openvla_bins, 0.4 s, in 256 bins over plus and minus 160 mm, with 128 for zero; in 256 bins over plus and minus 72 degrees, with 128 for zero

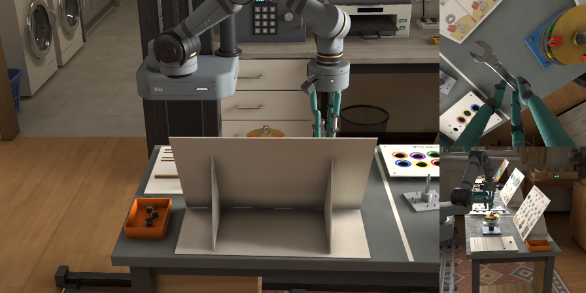R 277 -29 1565, 4 90 44, -100 3 3, 30. Base. Camera 1593, -4 -89 -45

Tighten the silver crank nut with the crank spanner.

117 88 125 129 147 137 1 128 128 128
